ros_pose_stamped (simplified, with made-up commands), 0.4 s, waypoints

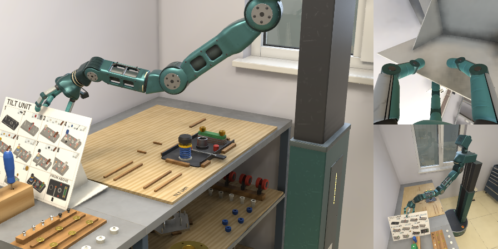R 760 235 1036, 53 49 -69, -75 66 -11, 50, tips 0 -33 153, 29 17 152, -29 17 153. Base. Camera -611 1579 1629, 49 -81 -33, -86 -52 0
pose: {position: {x: 0.7596, y: 0.2354, z: 1.0364}, orientation: {x: -0.399, y: 0.829, z: 0.116, w: 0.375}}
gripper: {position: 0.0501}
thumb: {thumb_x: 0.0000, thumb_y: -0.0334, thumb_z: 0.1527}
index: {index_x: 0.0290, index_y: 0.0168, index_z: 0.1525}
middle: {middle_x: -0.0287, middle_y: 0.0166, middle_z: 0.1527}
base: {forward: 0.0000, left: 0.0000, turn_left: 0.000}

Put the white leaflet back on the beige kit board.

pose: {position: {x: 0.7583, y: 0.2344, z: 1.0361}, orientation: {x: -0.398, y: 0.829, z: 0.116, w: 0.376}}
thumb: {thumb_x: 0.0000, thumb_y: -0.0330, thumb_z: 0.1526}
index: {index_x: 0.0286, index_y: 0.0169, index_z: 0.1524}
middle: {middle_x: -0.0287, middle_y: 0.0167, middle_z: 0.1526}
